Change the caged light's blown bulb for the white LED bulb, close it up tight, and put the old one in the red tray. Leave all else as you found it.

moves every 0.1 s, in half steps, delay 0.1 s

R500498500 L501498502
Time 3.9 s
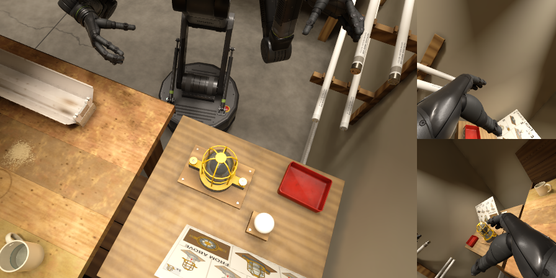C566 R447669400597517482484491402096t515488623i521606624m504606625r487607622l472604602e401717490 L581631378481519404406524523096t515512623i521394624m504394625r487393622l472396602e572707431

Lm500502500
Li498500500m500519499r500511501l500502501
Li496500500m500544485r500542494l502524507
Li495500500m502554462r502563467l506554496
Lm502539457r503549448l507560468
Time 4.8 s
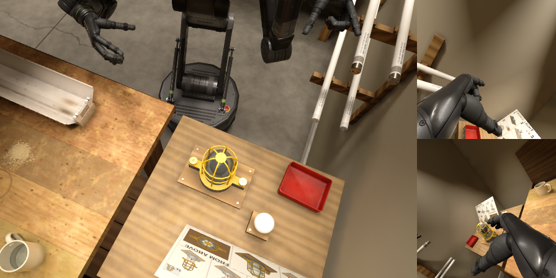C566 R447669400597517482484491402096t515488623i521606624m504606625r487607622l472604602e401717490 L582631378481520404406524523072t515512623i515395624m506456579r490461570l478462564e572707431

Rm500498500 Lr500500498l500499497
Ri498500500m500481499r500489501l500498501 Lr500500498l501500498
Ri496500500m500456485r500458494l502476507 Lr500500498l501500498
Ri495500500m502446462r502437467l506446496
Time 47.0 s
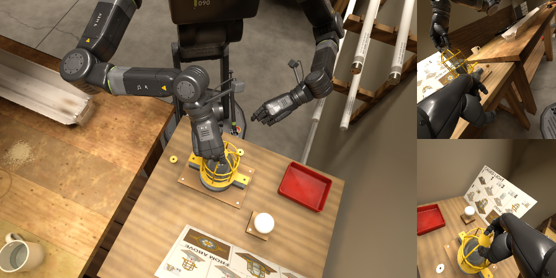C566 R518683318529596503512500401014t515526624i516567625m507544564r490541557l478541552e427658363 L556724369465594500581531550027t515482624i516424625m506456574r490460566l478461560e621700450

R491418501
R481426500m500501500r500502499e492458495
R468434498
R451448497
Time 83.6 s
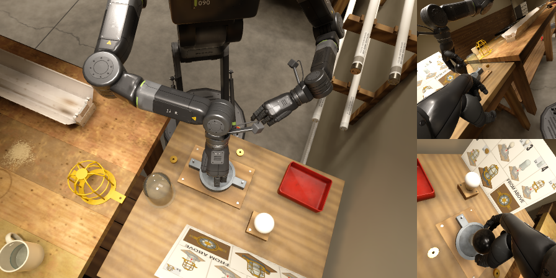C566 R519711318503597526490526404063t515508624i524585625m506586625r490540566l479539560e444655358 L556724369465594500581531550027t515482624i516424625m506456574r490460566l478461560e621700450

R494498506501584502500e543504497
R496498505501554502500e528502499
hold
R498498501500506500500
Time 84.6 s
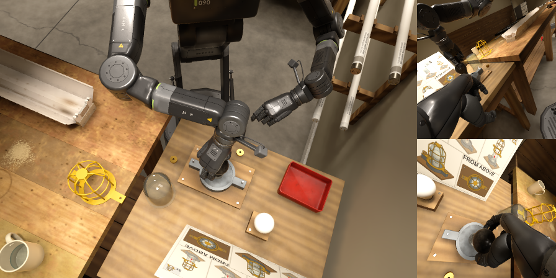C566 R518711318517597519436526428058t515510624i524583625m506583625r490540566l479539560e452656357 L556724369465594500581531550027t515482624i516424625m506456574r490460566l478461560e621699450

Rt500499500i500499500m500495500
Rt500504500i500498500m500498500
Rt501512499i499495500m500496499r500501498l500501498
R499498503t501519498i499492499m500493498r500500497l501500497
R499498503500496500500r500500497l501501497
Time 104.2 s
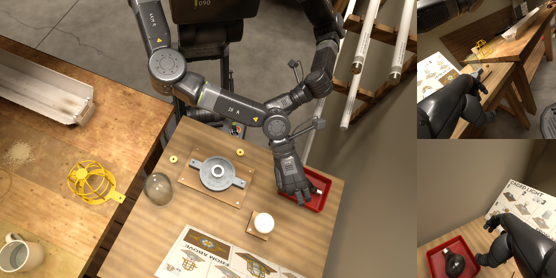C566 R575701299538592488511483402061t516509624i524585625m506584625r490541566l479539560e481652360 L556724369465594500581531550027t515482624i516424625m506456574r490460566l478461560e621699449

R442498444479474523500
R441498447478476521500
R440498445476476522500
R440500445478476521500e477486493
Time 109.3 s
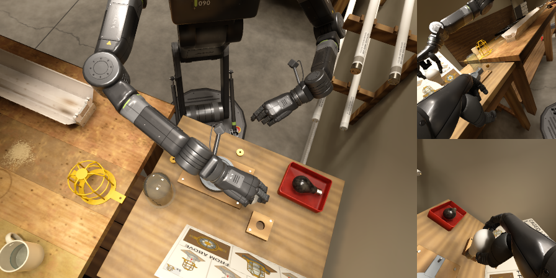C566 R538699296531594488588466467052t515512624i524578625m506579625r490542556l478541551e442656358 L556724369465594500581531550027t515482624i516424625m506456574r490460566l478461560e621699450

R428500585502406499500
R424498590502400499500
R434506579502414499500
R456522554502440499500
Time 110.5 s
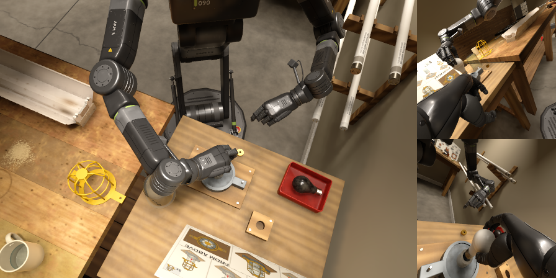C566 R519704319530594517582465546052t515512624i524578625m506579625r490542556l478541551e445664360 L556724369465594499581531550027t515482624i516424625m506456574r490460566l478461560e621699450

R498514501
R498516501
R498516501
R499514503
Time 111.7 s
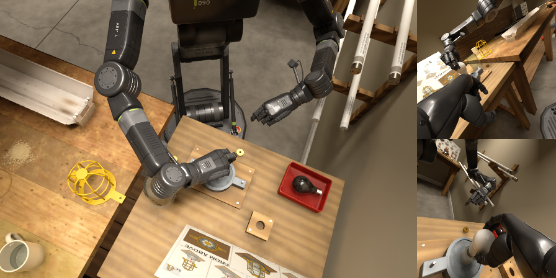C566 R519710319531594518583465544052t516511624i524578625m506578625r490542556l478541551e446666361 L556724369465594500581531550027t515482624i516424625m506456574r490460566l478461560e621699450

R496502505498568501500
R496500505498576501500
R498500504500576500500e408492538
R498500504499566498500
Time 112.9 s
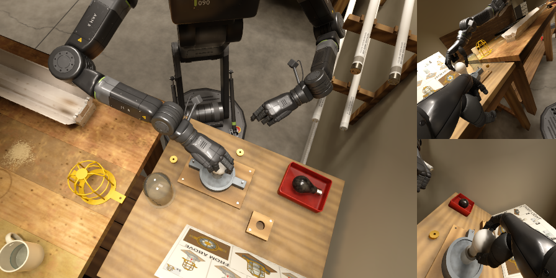C566 R519710319529594481577465446052t514512624i524578625m506579625r490543556l478542551e414668374 L556724369465594499581531550027t515482624i516424625m506456574r490460566l478461560e621699449

R501500502500574500500
R501500502500578500500
R501498502500580500500t502518498
R501498502498580501500
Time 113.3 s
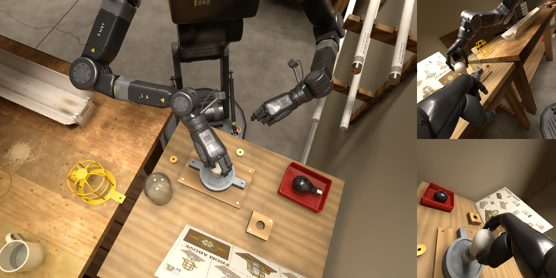C566 R519710319518593470545465418052t514512624i524578625m506579625r490543556l478542551e423683377 L556724369465594499581531550027t515482624i516424625m506456574r490460566l478461560e621699450

R500500500499580503500
R500500500501578502500
R500500500501566502500e598514491
R500498500501550502500
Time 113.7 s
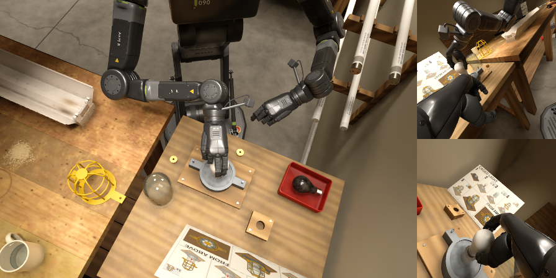C566 R519710319501593464498464407052t515512624i524578625m506578625r490543556l478542551e443693377 L556724369465594499581531550027t515482624i516424625m506456574r490460566l478461560e621699450

R498498501501528502500
hold
hold
Rt501515498i499493499m500494499
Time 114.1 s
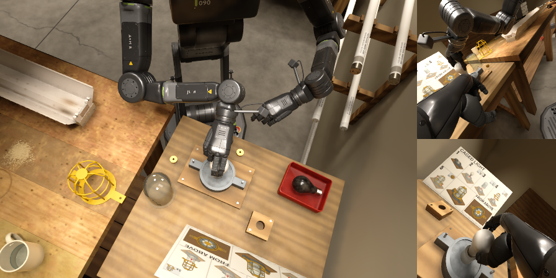C566 R519710319492594466476465410052t515512624i524578625m506578625r490543556l478542551e453694376 L556724369465594500581531550027t515482624i516424625m506456574r490460566l478461560e621699449

Rt500506500i499497500m500498500
R497500502500500500500t499500500i500501500m500501500
Rt499499500i500501500m500501500
Rt500499500i500502500m500502500
Rt500498500i500502500m500502500
R498498501t500495500i500506500m500505500r500500501l500499501
Rt500497500m500505500r500499502l500498503
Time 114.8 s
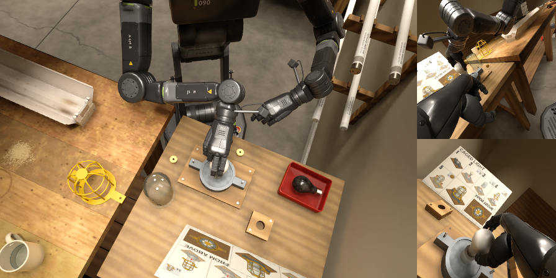C566 R518710319492594466476465410057t516509624i524581625m506581625r490543556l478542551e453694376 L556724369465594499581531550027t515482624i516424625m506456574r490460566l478461560e621699449

Rt499500500i499503500r500498506l501497504
R498498501r500499504l501499505
R498498501500498500500
R498498501507478500500t500501500r500500502l500500502
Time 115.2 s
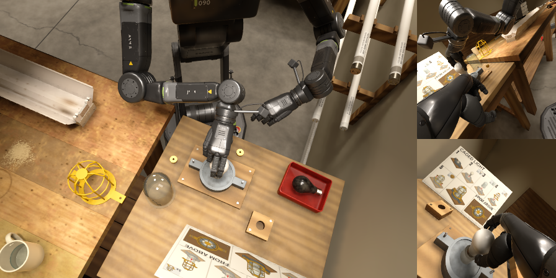C566 R519710319492594466476465410064t515507624i524586625m506585625r490541561l478539555e453694376 L556724369465594499581531550027t515482624i516424625m506456574r490460566l478461560e621699449

R496496500518454498500l500500502
R492496498529422501500r500500502
R492496495535396504500r500500502l500500502e393450484
R495496496534386509500r500500502e407432475
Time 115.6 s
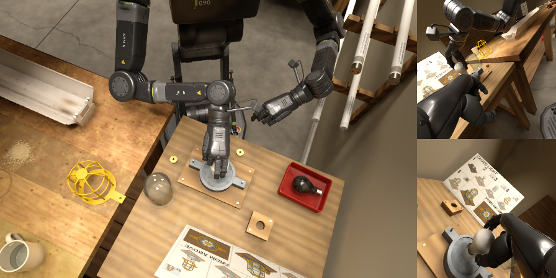C566 R519710319500597475503475403063t515508624i524586625m506586625r490541563l478540558e444692376 L556724369465594500581531550027t515482624i516424625m506456574r490460566l478461560e621699449

R497494495532386513500r500500502l501500501
R502494496529388520500r500499501
R505494497525386525500r500499501
R509494499521384530500
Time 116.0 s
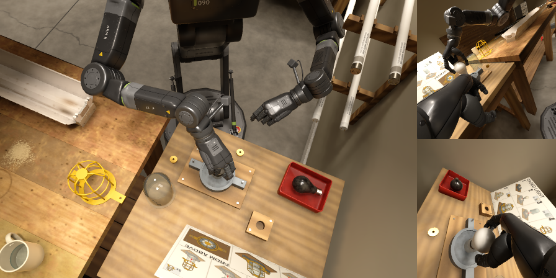C566 R518710319499600498571499429063t515508624i523586625m506586625r490541565l479540559e432678370 L556724369465594499581531550027t515482624i516424625m506456574r490460566l478461560e621699450

R508496502515380535500
R507496503507376534500
R501496506500374519500
R498498508500370507500
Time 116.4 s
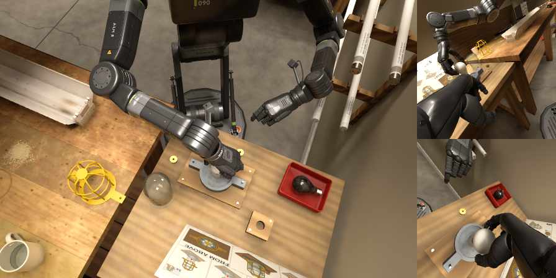C566 R519710319477597499597523502063t515508624i523586625m506586625r490540566l479540559e445667361 L556724369465594500581531550027t515482624i516424625m506456574r490460566l478461560e621699450

R494498509500372500500e559464485
R494498506500372500500e561460488
R492496503500374500500e561464493
R494498501500372500500e562472497
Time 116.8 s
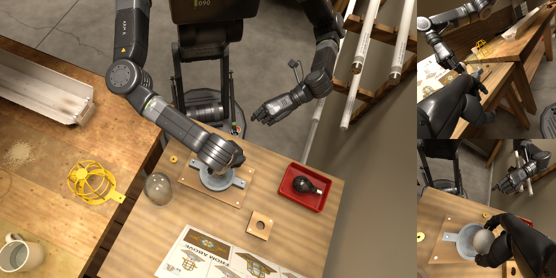C566 R519710319483597480561526575063t515508624i523586625m506586625r490540566l479540559e457660358 L556724369465594500581531550027t515482624i516424625m506456574r490460566l478461560e621699450

R494498501500372500500
R494498501500382500500e537470498
R494498501500404500500
R493498500500434500500
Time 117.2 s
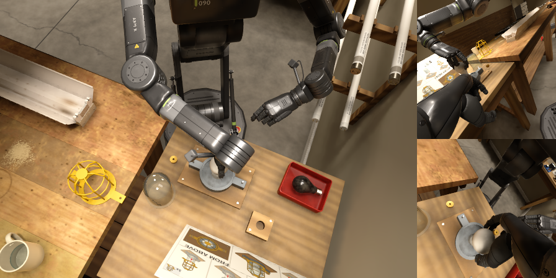C566 R519710319504597474485526595063t515508624i523586625m506586625r490540566l479540559e467655358 L556725369465594500581531550027t515482624i516424625m506456574r490460566l478461560e621699450

R497498502500466500500
R497498502
R498498501500498500500
hold
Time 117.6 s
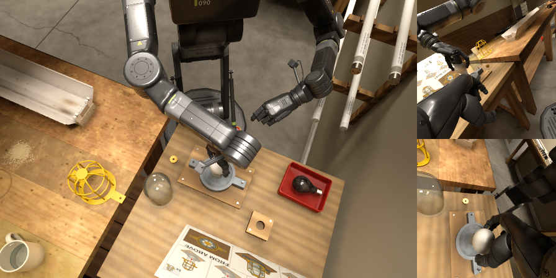C566 R519710319511597477457526587063t515508624i523586625m506586625r490540566l479540559e468653357 L556724369465594500581531550027t515482624i516424625m506456574r490460566l478461560e621699450

hold
Rt500502500i500499500m500498500
Rt500505500i500495500m500495500
hold
Rt500505500i500495500m500495500
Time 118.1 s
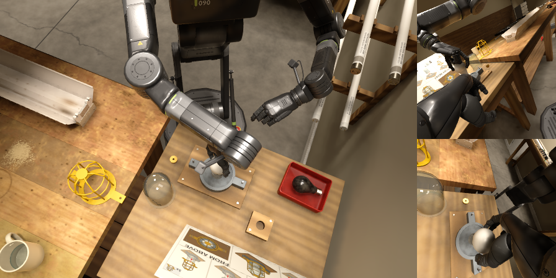C566 R519710319512597477457526586059t515510624i523584625m506583625r490540566l479540559e468653357 L556724369465594500581531550027t515482624i516424625m506456574r490460566l478461560e621699450

Rt500504500i501500500m500499500
R497498502t500502500i500499500m500499500
Rt501509499i499495499m500496499r500500498l500500499
Rt501515498i499492499m500492498r500500497l500500497
R498498504500502500500t501517498i499491499m500492498r500500497
R498498504500516500500t501518497i500490499m500491498r500500497l501500498
R499500503500536500500r500500497l501501498e497498499
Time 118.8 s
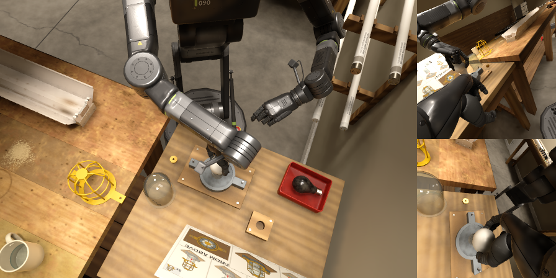C566 R519710319511597477457526587052t515513624i523581625m506580625r490540563l479540557e468653357 L556724369465594500581531550027t515482624i516424625m506456574r490460566l478461560e621699450

R500500504500564500500r500500497l500501498
R502500503500586500500t502518498r500500497l500500498
R501500502500600500500r500501497l500500498
R501500502500604500500
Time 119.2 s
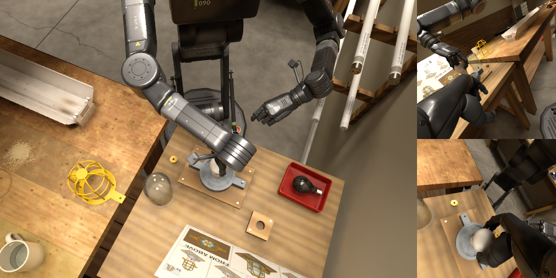C566 R519710319502597474492526596052t514513624i524580625m507579625r490540560l479540554e466654357 L556724369465594500581531550027t515482624i516424625m506456574r490460566l478461560e621699450

R501500502499604498500l500501498e451518500
R500500500499606498500r499501498
R501500497499606498500
R499500498502604499500t503519497m500492499r499501499l500501499
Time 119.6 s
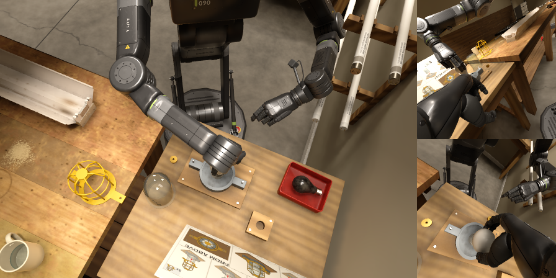C566 R519710319484596479556527578052t514513624i524579625m506579625r490541557l479541552e458657357 L556724369465594499581531550027t515482624i516424625m506456574r490460566l478461560e621699450

R499498498499606498500e444508504
R499500498499604498500
R499500498499606498500t504519498r500501499
R497500499499604498500
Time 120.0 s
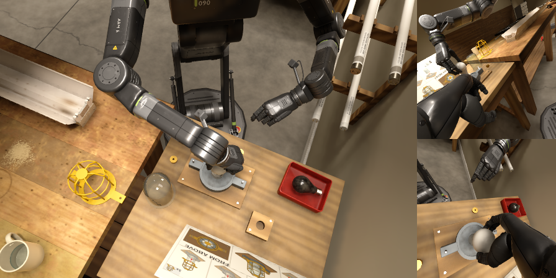C566 R519710319474596494594527522052t514513624i524580625m507579625r490542556l478542551e447659358 L556724369465594500581531550027t515482624i516424625m506456574r490460566l478461560e621699450

R496500498500606500500
R497500499500604500500
R496500500500604500500
R496500500498604501500e494500501
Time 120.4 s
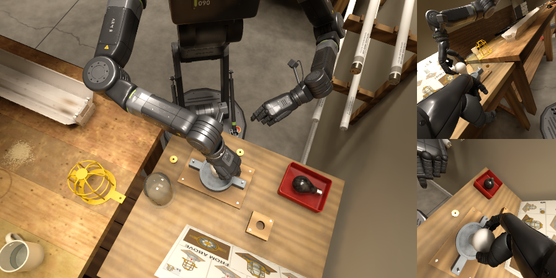C566 R519710318477596513586526456052t515513624i524580625m507580625r490542556l478542551e441661360 L556724369465594500581531550027t515482624i516424625m506456574r490460566l478461560e621699450

R496500500498606501500
R496500500498604501500
R495500503500604500500
R495500503500606500500e531508497
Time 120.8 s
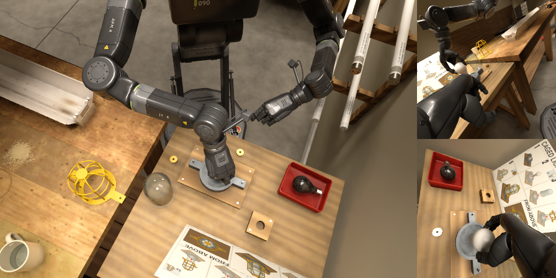C566 R518710318490596524537526411052t515513624i524580625m507580625r490542556l478542551e441661360 L556724369465594500581531550027t515482624i516424625m506456574r490460566l478461560e621699450

R495500503498606501500
R495500503498604501500
R496500505498606501500
R496500505500604500500e554510500
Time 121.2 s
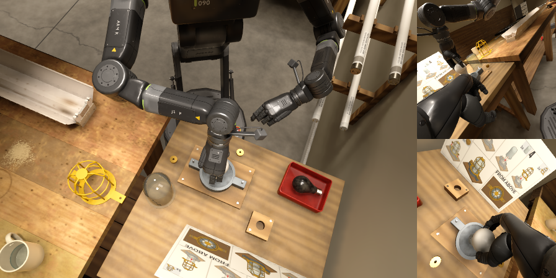C566 R518710318509596525471526408052t515513625i524580625m507580625r490542556l478542551e448663360 L556724369465594500581531550027t515482624i516424625m506456574r490460566l478461560e621699450

R496500505501590502500e547496497
R498500504501570502500e534480493
R499500503499542503500
hold
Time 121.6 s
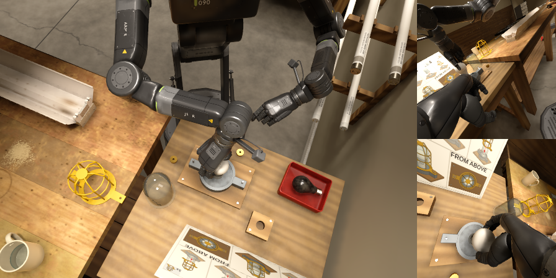C566 R518711319521596516424527441052t515513625i524580625m507580625r490542556l478542551e456663359 L556724369465594499581531550027t515482624i516424625m506456574r490460566l478461560e621699450

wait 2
Rt502511499i499494500m500495499
Rt500502500i500499500m500499500
Rt500499500i500501500m500501500
Rt500499500i500502500m500502500
Rt500499500i500502500m500502500
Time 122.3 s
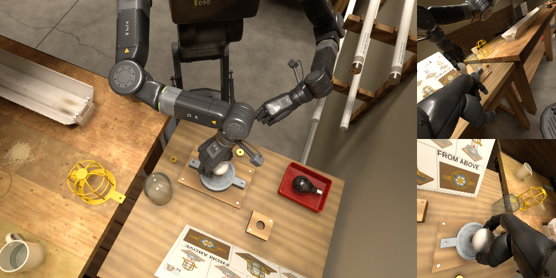C566 R518711319522597514419526448055t515511625i524582625m507581625r490542556l478542551e457662359 L556724369465594500581531550027t515482624i516424625m506456574r490460566l478461560e621699450

Rt500498500i500503500m500502500
Rt500495500i500504500m500504500r500499502l500499502
R497496502t500497500i500502500r500499504l500499503
Rr500498507l501498505
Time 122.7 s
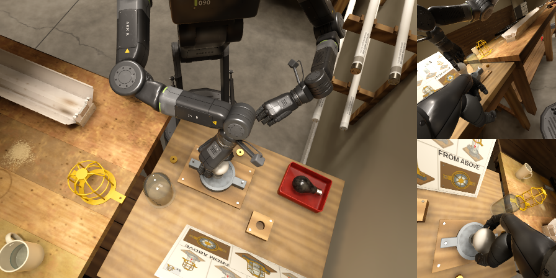C566 R519711319521597514419526447062t515508625i524585625m507585625r490542557l478542552e457663359 L556724369465594500581531550027t515482624i516424625m506456574r490460566l478461560e621699450

Rr500499506l500499503
R498498501500492500500l501498503
R498498501500470500500r500500502l501499503
R500498500500442500500r500500502e469484496
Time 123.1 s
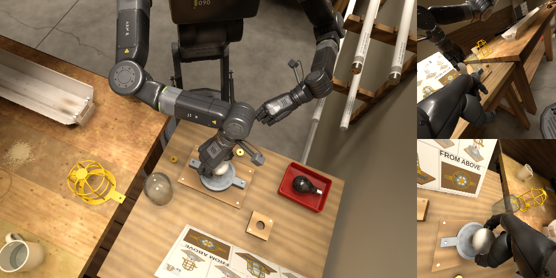C566 R518711319521597515421526444063t515507625i524585625m507586625r490540563l478539557e457662359 L556724369465594499581531550027t515482624i516424625m506456574r490460566l478461560e621699450

R499498498500410500500r500500502l500500502
R501498497502388499500
R502496499502378499500r500500501
R503498501499376498500e448488504
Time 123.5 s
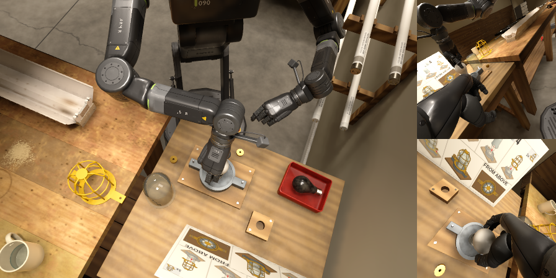C566 R519711318508596525468526409064t515507625i524585625m507586625r490540566l478539559e449660358 L556724369465594500581531550027t515482624i516424625m506456574r490460566l478461560e621699450

R504498502499376498500
R503498505499378498500
R503498505500376500500
R502498503500378500500
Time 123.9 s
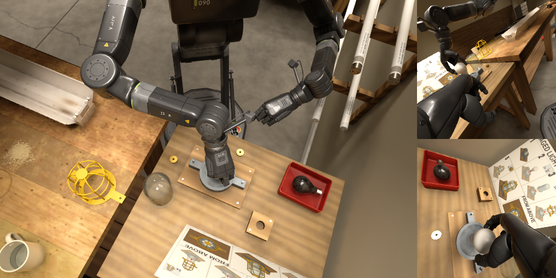C566 R519711319487596523546526415064t515507625i524585625m507586625r490540566l478539559e441658359 L556724369465594499581531550027t515482624i516424625m506456574r490460566l478461560e621699450

R500496504501378497500e501492497
R501496506501380497500
R500498507499378498500
R500498507500376500500
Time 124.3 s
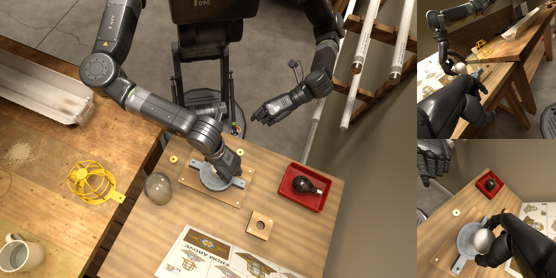C566 R519711319475596507593526476064t515507625i524585625m507586625r490540566l478539559e440657359 L556724369465594500581531550027t515482624i516424625m506456574r490460566l478461560e621699450

R497498507500376500500
R497498507500376500500
R495498508500376500500
R494498506500376500500e567482494
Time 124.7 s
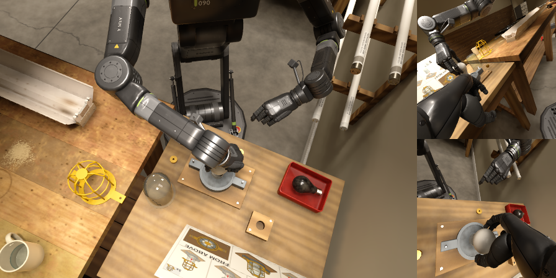C566 R519711319478596486581526553064t515507625i524585625m507586625r490540566l478539559e450657358 L556724369465594500581531550027t515482624i516424625m506456574r490460566l478461560e621699450

R493498504500376500500e566480497
R492498503500376500500e563480499
R493498504500376500500e554480500
R494498501500384500500
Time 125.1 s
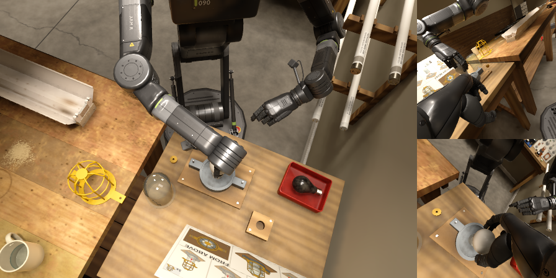C566 R519711319496597475515526595064t515507625i524585625m507586625r490540566l478539559e462654357 L556724369465594499581531550027t515482624i516424625m506456574r490460566l478461560e621699450

R493498500500402500500
R496498500500430500500
R496498500498464501500
hold
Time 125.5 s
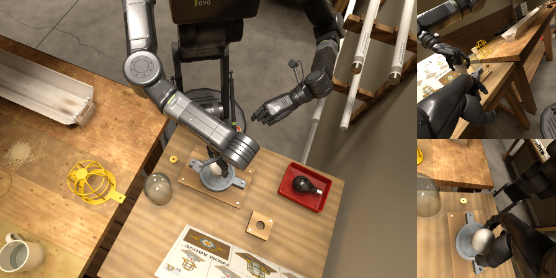C566 R519711319511597477459526588064t515507625i524585625m507586625r490540566l478539559e468652357 L556724369465594500581531550027t515482624i516424625m506456574r490460566l478461560e621699450

R497498502500498500500
hold
hold
Ri499498500m500499500
Rt500504500i499495500m500495500
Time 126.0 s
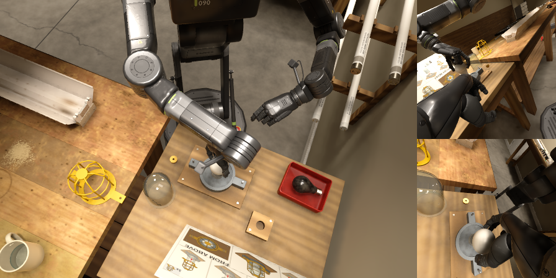C566 R518711319512597477457526586063t515507625i524585625m507586625r490540566l478539559e468651357 L556724369465594499581531550027t515482624i516424625m506456574r490460566l478461560e621699450

Ri500495500
Rt500504500i500495500m500495500
Rt500499500i500495500m500495500
Ri500499500m500495500
Rt500505500i500498500m500499500
Rt501513499i500496500m500497499r500500497l501500498
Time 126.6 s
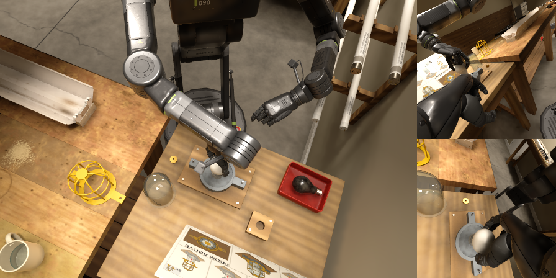C566 R518711319511597477457526586056t515509625i524580625m507579626r490540566l478539559e468651357 L556724369465594499581531550027t515482624i516424625m506456574r490460566l478461560e621699450

Rt501519498i499492499m499493498
R498498501500514500500t501517498i499491499m499491498r500500497l501501497
R499498503500534500500t501518498i499489499m500489498r500500497
R501498502500562500500r500500497l501500498
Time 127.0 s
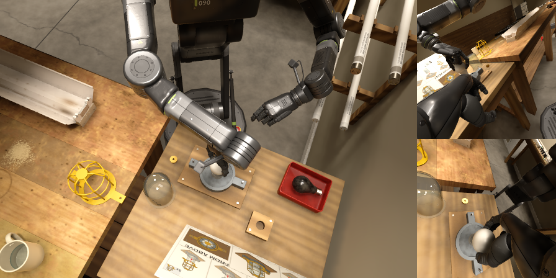C566 R518711319510597476462526589053t515512624i524579625m506579625r490540563l479540556e468651357 L556724369465594500581531550027t515482624i516424625m506456574r490460566l478461560e621699450

R503498501500586500500r500500497l500500498
R503498501500600500500r500500497l500500498e471510499
R503498501499604498500
R502498499499604498500r500501497l500501498
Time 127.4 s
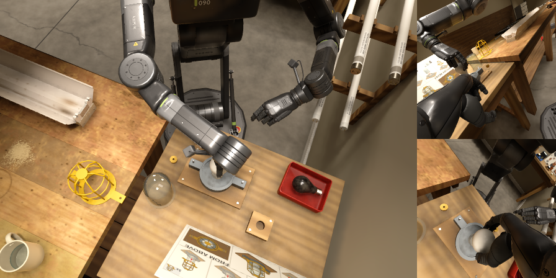C566 R519711319495597475516526595052t515512624i524579626m507579625r490540559l479540554e465654357 L556724369465594499581531550027t515482624i516424625m506456574r490460566l478461560e621699450

R502498499499604498500
R501498497500604500500e446512503
R499498498500604500500r500501499l500501499
R499498498500606500500
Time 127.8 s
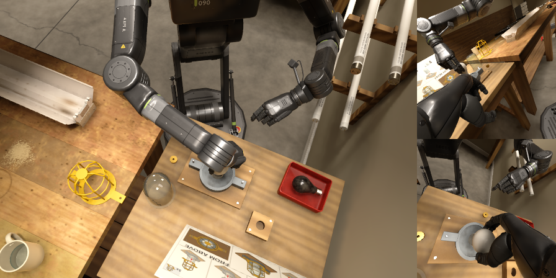C566 R519711319480597484574526562052t515512624i524579626m507579625r490541557l478541552e455657357 L556724369465594499581531550027t515482624i516424625m506456574r490460566l478461560e621699450

R498498497499606498500e444500504
R498498497499606498500r499501499
R496498498500604500500
R496498498500604500500
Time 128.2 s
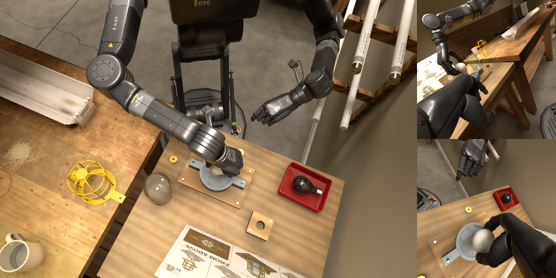C566 R519711319474597501597526499052t515512624i524578626m507579625r490542556l478542551e445657358 L556724369465594500581531550027t515482624i516424625m506456574r490460566l478461560e621699450

R494498499500604500500
R494498499498604501500
R494498499500606500500
R494498501500606500500
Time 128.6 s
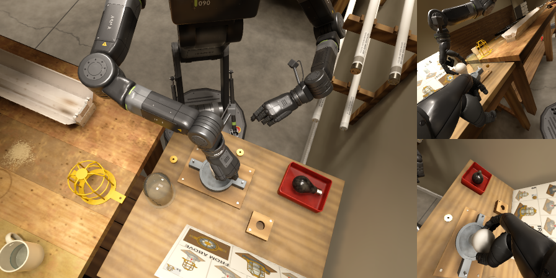C566 R519711318480597517573526437052t514512624i524578626m507579626r490542556l478542551e439657359 L556724369465594500581531550027t515482624i516424625m506456574r490460566l478461560e621699450

R494498501500606500500e514496496
R494498501501604502500
R493498504501606502500
R493498504501606502500t503518498r500501500
